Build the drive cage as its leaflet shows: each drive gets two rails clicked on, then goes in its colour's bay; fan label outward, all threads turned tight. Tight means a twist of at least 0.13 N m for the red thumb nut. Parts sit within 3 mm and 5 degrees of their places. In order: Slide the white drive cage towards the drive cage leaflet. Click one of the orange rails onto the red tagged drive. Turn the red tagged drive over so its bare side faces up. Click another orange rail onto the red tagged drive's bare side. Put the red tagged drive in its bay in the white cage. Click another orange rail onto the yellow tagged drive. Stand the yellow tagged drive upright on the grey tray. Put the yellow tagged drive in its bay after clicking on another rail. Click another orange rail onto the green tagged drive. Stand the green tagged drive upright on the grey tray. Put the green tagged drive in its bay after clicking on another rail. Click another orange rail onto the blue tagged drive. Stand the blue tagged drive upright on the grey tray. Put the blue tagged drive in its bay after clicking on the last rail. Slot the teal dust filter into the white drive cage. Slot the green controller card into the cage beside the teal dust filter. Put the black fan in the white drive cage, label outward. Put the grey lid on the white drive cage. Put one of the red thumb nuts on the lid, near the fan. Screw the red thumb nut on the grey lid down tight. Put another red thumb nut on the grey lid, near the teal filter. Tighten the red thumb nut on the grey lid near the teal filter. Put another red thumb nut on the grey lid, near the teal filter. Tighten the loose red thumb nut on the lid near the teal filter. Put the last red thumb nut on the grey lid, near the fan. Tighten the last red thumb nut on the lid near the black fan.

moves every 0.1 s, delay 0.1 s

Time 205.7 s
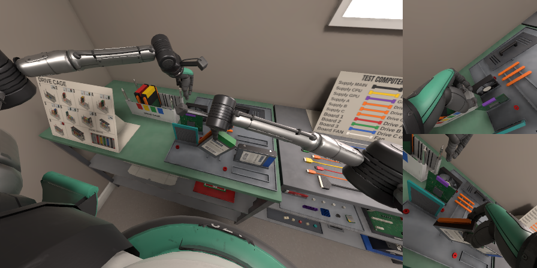C549 R516592334500600500529500596021t515528624i523565625m506564625r490543556l478542551e587555278 L489577375500600500472500404009t515470624i515437626m507456574r490460566l479461559e405523310 E517549

R504498484500499500500
R505497478500498500500
R506497476500498500500
R506498477500498500500
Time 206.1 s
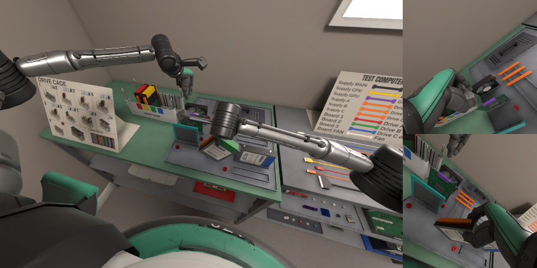C549 R517592327500600500527500596021t515528624i523565625m506564625r490543556l478542551e590556275 L489577375500600500472500404009t515470624i515437626m507456574r490460566l479461559e405523310 E517549

R505500480500498500500
R503504487
R500507495
R495506500499500499500
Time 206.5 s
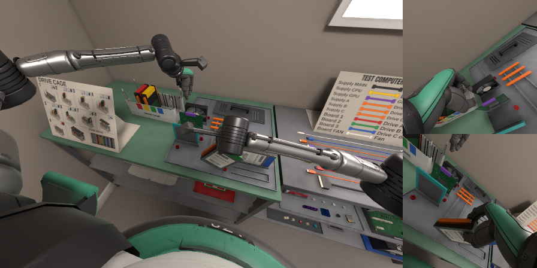C549 R519594320500600501525500597021t515528624i523565625m506564625r490543556l478542551e594558272 L489577375500600500472500404009t515470624i515437626m507456574r490460566l479461559e405523310 E517549

R490505502499500497500e488499509
R484504504499500496500e481498514
R479503506499500495500e475499516
R478504506499500494500e472500515
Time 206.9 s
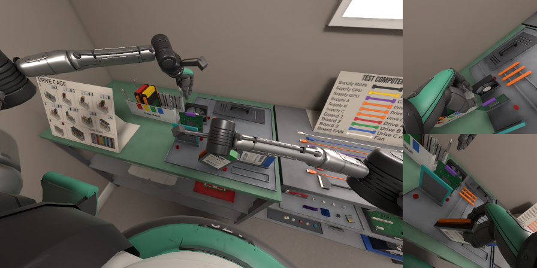C549 R515597321503600499525500597021t515528624i523565625m506564625r490543556l478542551e589558275 L489577375500600500472500404009t515470624i515437626m507456574r490460566l479461559e405523310 E517549

R478505506499500494500e472500513
R481506506499500495500e475500510
R484508504499500496500e479500508
R488507503499500497500
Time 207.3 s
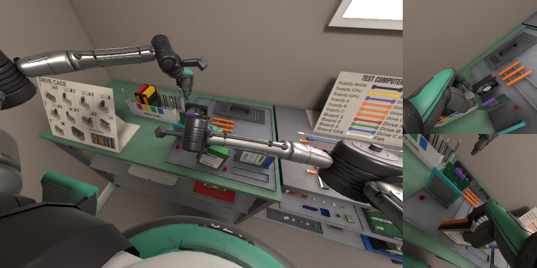C549 R505600325513599497525500597021t515528624i523565625m506563625r490543556l478542551e577558281 L489577375500600500472500404009t515470624i515437626m507456574r490460566l479461559e406524310 E517549

R491506502499500498500
R493505502500500498500
R494505502500500498500
R497503501
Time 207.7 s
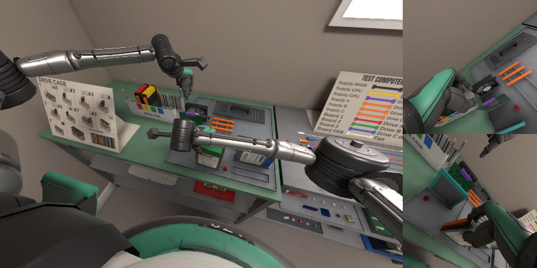C549 R501602326517599496526500597021t515528624i523565625m506563625r490543556l478542551e571558283 L489577375500600500472500404009t515470624i515437626m507456574r490460566l479461559e406523310 E517549

Rt499519494i499492498
hold
hold
R501499500500500500500
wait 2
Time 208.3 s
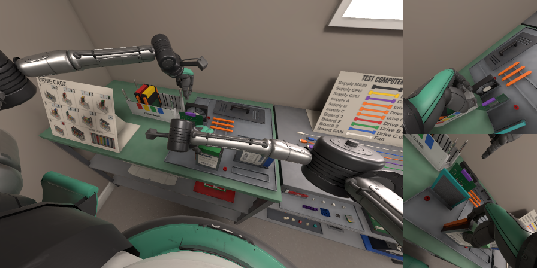C549 R501602326517598496526500597021t515528624i523565625m506563625r490543556l478542551e569558284 L489577375500600500472500404009t515470624i515437626m507456574r490460566l479461559e406523310 E517549

hold
R500499500500500500500
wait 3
R501501499t499514496i500494498m500493497
R501501499501500501500t500504499i500498499m500498499
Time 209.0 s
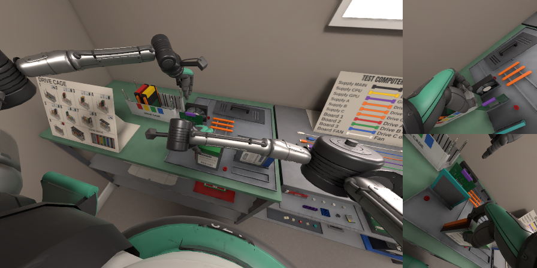C549 R500602326518598495526500597021t515528624i523565625m506563625r490543556l478542551e569558284 L489577375500600500472500404009t515470624i515437626m507456574r490460566l479461559e406523310 E517549

Rt500499500i500501500m500501500
R502501500500500501500t500499500i500502500m500501500
Rt499499500i500502500m500502500
Rt499498500i500503500m500503500
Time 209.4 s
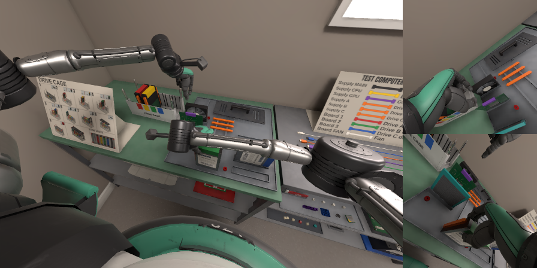C549 R501603326517598496526500597024t515526624i523566625m506565625r490543556l478542551e569558283 L489577375500600500472500404009t515470624i515437626m507456574r490460566l479461559e406523310 E517549

Rt499494499i500506500m500507500r500499502l500499501
R500498500t500490499i500509500m500510500r500498504l500498503
R502490499500501500500t500492500r500497505l501498506
R505481498500502500500t500496501r500499506l500499504
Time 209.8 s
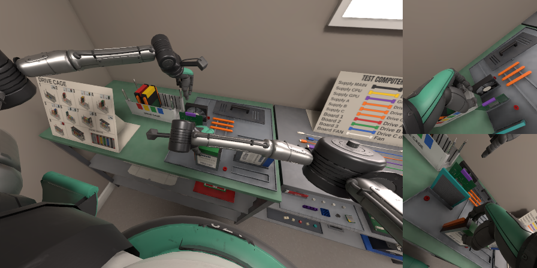C549 R501603326517599496526500597036t515521624i523572625m506572625r490542557l478541552e570558283 L489577375500600500472500404009t515470624i515437626m507456574r490460566l479461559e405523310 E517549

R507475497t500500501l500500502e506481507
R508473496500497499500r500500504l500500502e511467510
R507483496500484498500e522468504
R506494496500470498500r500500502e531477496
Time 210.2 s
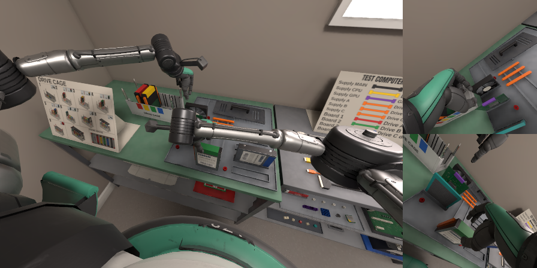C549 R503592325517598496526499597044t515517625i524576625m506576625r490541564l478540557e573550286 L489577375500600500472500404009t515470624i515437626m507456574r490460566l479461559e405523310 E517549

R506499496500463498500l501500501e537487489
R506501495500461498500r500500501e537498484
R505500496500461498500
R505501496500461499500l500499501
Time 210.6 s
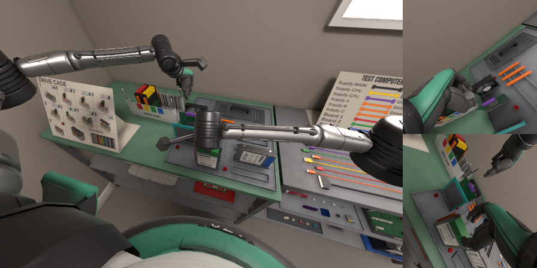C549 R506591324520598507475499597044t515517625i523576625m506576625r490541565l479540558e587544282 L489577375500600500472500404009t515470624i515437626m507456574r490460566l479461559e405523310 E517549

R504500497501460499500
R503500497501460499500
R503500497501461499500
R503501498502461500500e517486488
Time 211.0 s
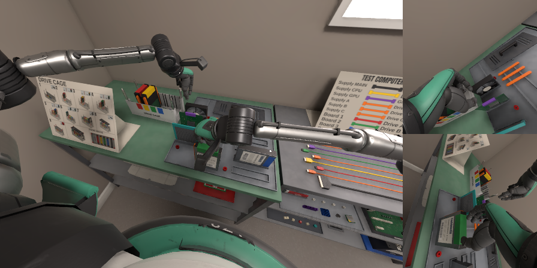C549 R507591323516597519425499566044t515517625i523576625m506576625r490540566l479539559e600541274 L489577375500600500472500404009t515470624i515437626m507456574r490460566l479461559e405523310 E517549

R502501499502460500500
R502500500501460500500
R502500500501461501500
R503501501502461501500
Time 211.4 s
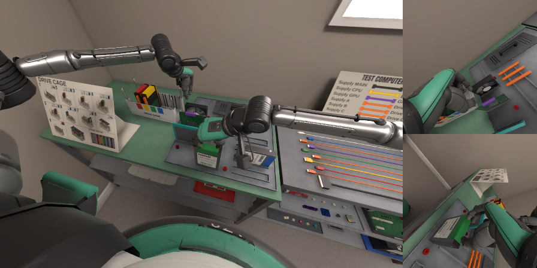C549 R508591322503596527401500513044t515517625i523576625m506576625r490540566l479539559e605535271 L489577375500600500472500404009t515470624i515437626m507456574r490460566l479461559e405523310 E517549

R504501501502460501500
R505501500501460501500
R505501500501461502500
R505501500501461502500
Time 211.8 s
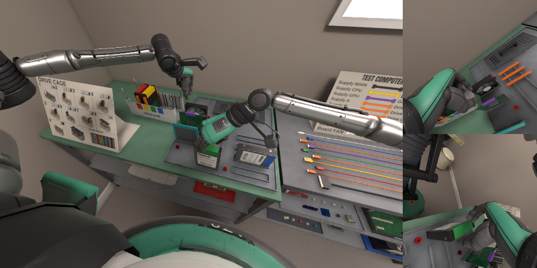C549 R509591322488595528407500463044t515517625i523576625m506576625r490540566l479539559e602540272 L489577375500600500472500404009t515470624i515437626m507456574r490460566l479461559e405523310 E517549

R506501501501460501500
R506502501501462501500e474500518
R504502501501469501500
R503501500501478500500
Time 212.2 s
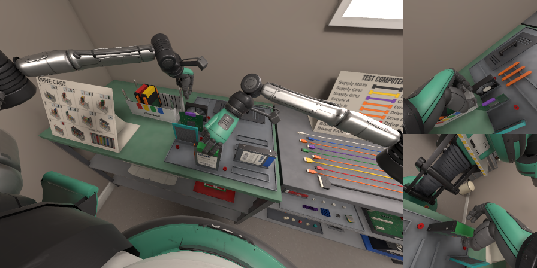C549 R511592322470594517449499414044t515517625i523576625m506576625r490540566l479539559e593543278 L489577375500600500472500404009t515470624i515437626m507456574r490460566l479461559e405523310 E517549

R502500500500488499500
hold
hold
hold
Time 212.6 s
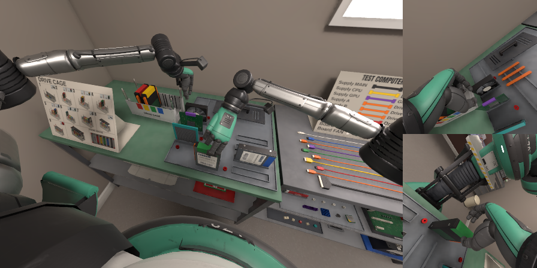C549 R512592322466594511468500405044t515517625i523576625m506576625r490540566l479539559e588543281 L489577375500600500472500404009t515470624i515437626m507456574r490460566l479461559e405523310 E517549

R496506501t500502500i500498501m500498501
R493512503t500504499i500499500m500499500
R493515503500500499500t501510498i500497500m500496499r500500498l500501498
R494514502t500501500i500499500m500499500r499500500l501500500
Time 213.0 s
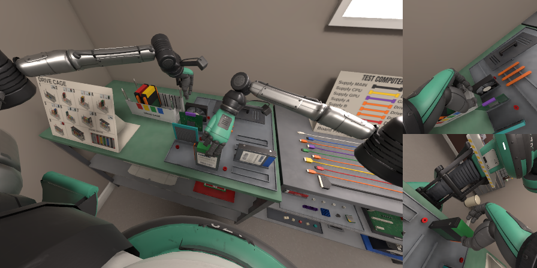C549 R510595322467594511468500405041t515519625i523575625m506575625r490540566l479539559e586544282 L489577375500600500472500404009t515470624i515437626m507456574r490460566l479461559e405523310 E517549

R495513502l500500501
R496511501r500500501
R498506500t500498500
Rt500503500i500497500m500497500
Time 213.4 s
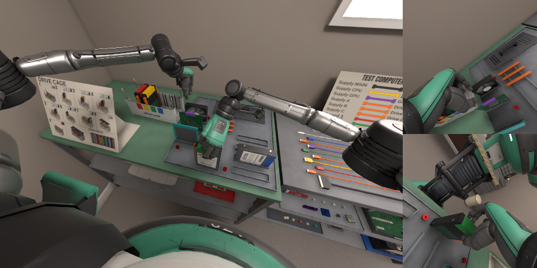C549 R508600323468594511468500405039t515520624i523574625m506574625r490540566l478539560e583547283 L489577375500600500472500404009t515470624i515437626m507456574r490460566l479461559e405523310 E517549

R500500500t500505500i500495500m500495500
R500500500500501500500i500495500m500495500
Rt500504500i500495500m500495500
R500499500500500500500t500504500i500495500m500495500
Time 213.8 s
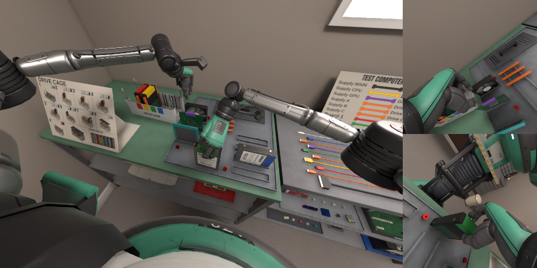C549 R508601323468594511468500405031t515524624i523570625m506570625r490540566l478539560e583547283 L489577375500600500472500404009t515470624i515437626m507456574r490460566l479461559e405523310 E517549

R500499500500499500500t500504500i500495500m500495500
Rt500504500i500495500m500495500
R500500500t500501500i500499500m500499500
Rt501511497i499495498m500495497r500500499l501500499
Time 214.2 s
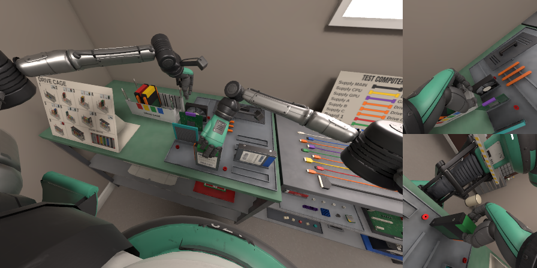C549 R508601323468594511468500405023t515527625i524566626m506565626r490540566l478539560e583547283 L489577375500600500472500404009t515470624i515437626m507456574r490460566l479461559e405523310 E517549

Rt502520494i499491497m500491496r500500497l501500497
Rt502526491i498488496m500488495
Rt502524491r500500497l501500497
R501498500t502524491i498487496m499487495r500500497l501501497
R502493501e502493501
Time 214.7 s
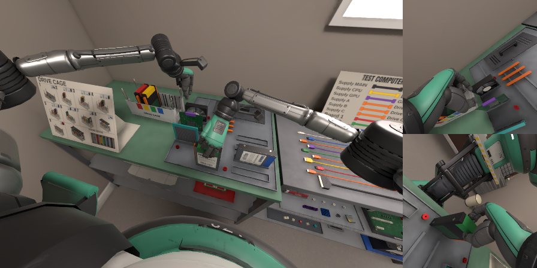C549 R508601323468594511468500405021t515529624i523565625m507565625r490540563l479539557e583547283 L489577375500600500472500404009t515470624i515437626m507456574r490460566l479461559e405523310 E517549

R503487503500501500500r500500497l500500498
R504483506500505500500r500500497l500500498
R507482508500510500500
R508487511500519500500r500501497l500501498
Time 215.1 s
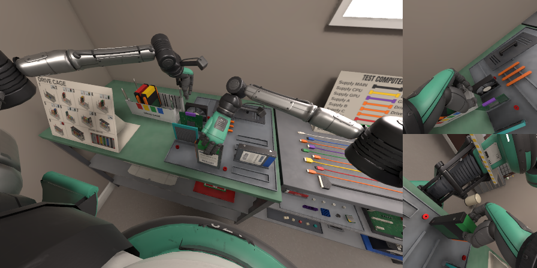C549 R509598324468594511467500406020t516530624i523565625m506565625r490540560l479540554e584545283 L489577375500600500472500404009t515470624i515437626m507456574r490460566l479461559e405523310 E517549

R509492513500528499500
R510495514500532499500e523497487
R510495515500532500500r499501499l500501499e522495487
R509495515499532500500e519494489
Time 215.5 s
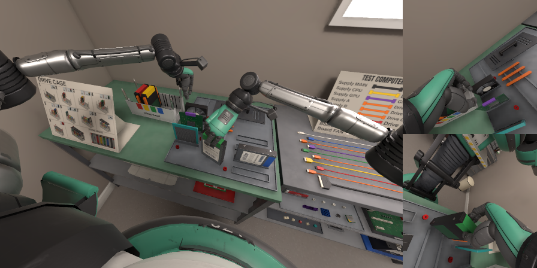C549 R513594331476595522433500425020t516529624i523565625m506565625r490541557l479541552e592544279 L489577375500600500472500404009t515470624i515437626m507456574r490460566l479461559e405523310 E517549

R508495515499532499500e517493490
R507495515500532499500r500502499e515492491
R507496515500532500500e513491492
R506496515499532500500e510490494
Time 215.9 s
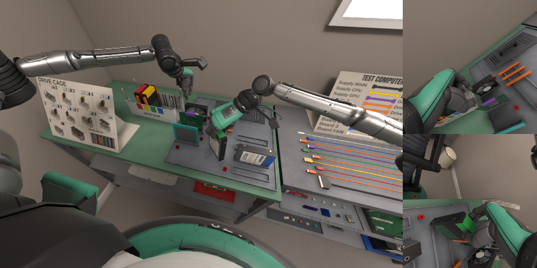C549 R518593338490595528406500465020t516529624i523565625m506565625r490542556l478541551e599541274 L489577375500600500472500404009t515470624i515437626m507456574r490460566l479461559e405523310 E517549

R505496515499532500500e506488497
R503496516499532501500e504484499
R503497516499532501500
R503498515499532500500
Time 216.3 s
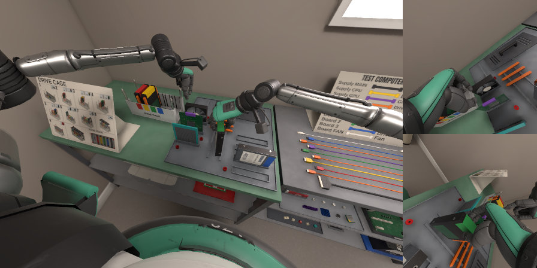C549 R520593344502596528400500507020t516530624i523565625m506565625r490543556l478541551e602536273 L489577375500600500472500404009t515470624i515437626m507456574r490460566l479461559e405523310 E517549

R503497516499532500500
R504497516499532500500
R506497516499532500500t500524492
R510497515500533501500
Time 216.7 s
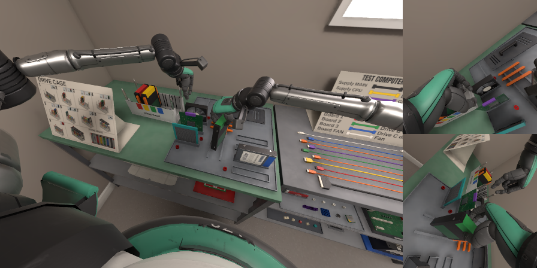C549 R523593352514597520418499557020t516529624i523565625m506565625r490543556l478541551e600531275 L489577375500600500472500404009t515470624i515437626m507456574r490460566l479461559e405523310 E517549

R513497514500533501500
R517497513500532501500e490500507
R519497513500532501500e491499506
R520497513501532501500e490500507
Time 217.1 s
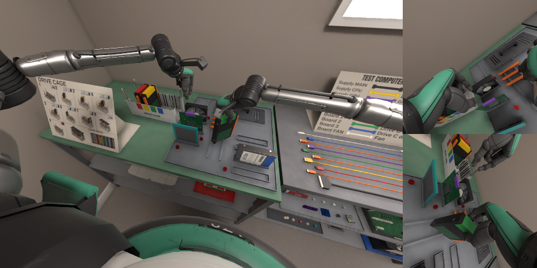C549 R528593358518598510454499589020t515529624i523565625m506565625r490543556l478541551e596532278 L489577375500600500472500404009t515470624i515437626m507456574r490460566l479461559e405523310 E517549

R520498512501532501500e488501508
R521497512500533501500e487501508
R521496512500531501500e486501508
R517498509500525501500e488502507
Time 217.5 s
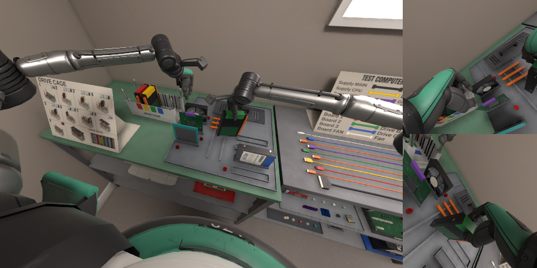C549 R537593363518598501501499600020t514529624i523565625m506565625r490543556l478541551e592532281 L489577375500600500472500404009t515470624i515437626m507456574r490460566l479461559e405523310 E517549

R512498506500518500500e490501505
R506498502500510500500e494500503
hold
R500497499
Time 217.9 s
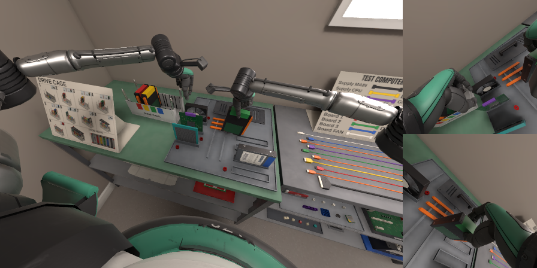C549 R543593365516599496529499596020t514529624i523565625m506565625r490543556l478541551e588533283 L489577375500600500472500404009t515470624i515437626m507456574r490460566l479461559e405523310 E517549

hold
hold
hold
R496502500500500501500
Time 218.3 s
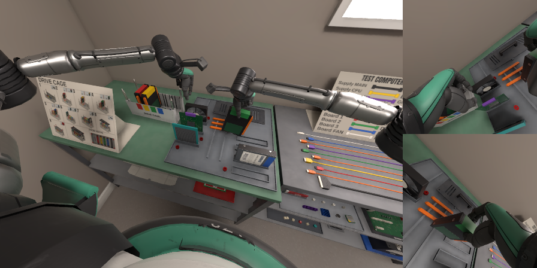C549 R543593365516599496530499596020t514529624i523565625m506565625r490543556l478541551e588533283 L489578375500600500472500404009t515470624i515437626m507456574r490460566l479461559e405523310 E517549

R494506499501500503500
R497507498501500504500
R504504497501501505500
R516501494503500509500
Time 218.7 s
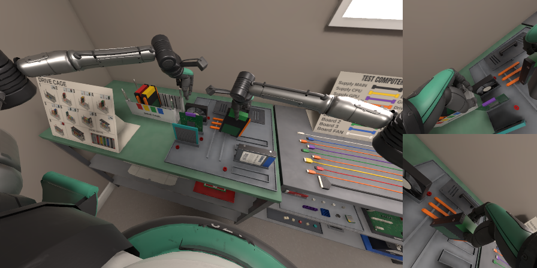C549 R542596365512599497530500595020t514529624i523564625m506565625r490543556l478541551e588535283 L489578375500600500472500404009t515470624i515437626m507456574r490460566l479461559e406523310 E517549

R527498492504500514500
R532499490504500517500
R533502490504500517500t503525491i499488496e537507467
R532506490504500517500e533506466
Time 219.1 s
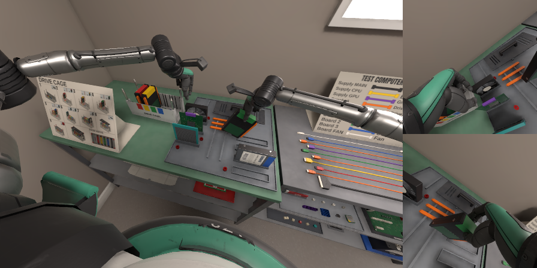C549 R552596363491600503530500595020t514529624i523564625m506565625r490543556l478541551e601538274 L489577375500600500472500404009t515470624i515437626m507456574r490460566l479461559e405524310 E517549

R531509491504500517500e529508465
R530512491504500517500e524510466
R528515491504500517500e519510469
R527519491504500517500e515510472
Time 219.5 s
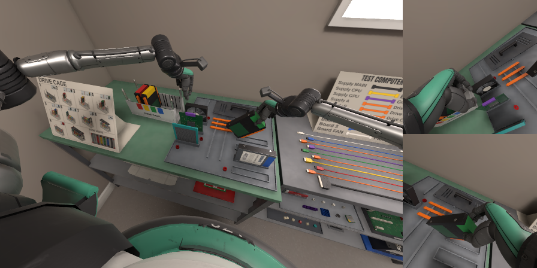C549 R564599359467594510530500596020t514529624i524564625m506565626r490543556l478541551e614541259 L489577375500600500472500404009t515470624i515437626m507456574r490460566l479461559e405524310 E517549

R526521491504500517500e511511476 L502501500
R523524492504500517500e508510480 L511504500
R521525493504500517500 L523507500
R518523495503500515500 L537512500
